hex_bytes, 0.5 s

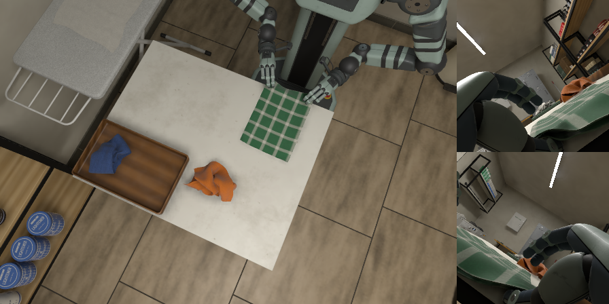R 151 1047 550, 10 56 -82, -19 -80 -57, 40, tips 12 12 105, 20 64 105, 5 65 105, -8 34 56. L 279 1046 487, -69 55 -47, 28 81 52, 42, tips 13 -11 105, 20 -65 105, 5 -65 105, -8 -34 55. Base. Camera 1065, -1 96 27, 100 1 0

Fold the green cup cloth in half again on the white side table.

8047B4800800800800B508018568008007AF8007FF79D800800800800804848802800800800B188017A98008008638007FF863800800800800800800800
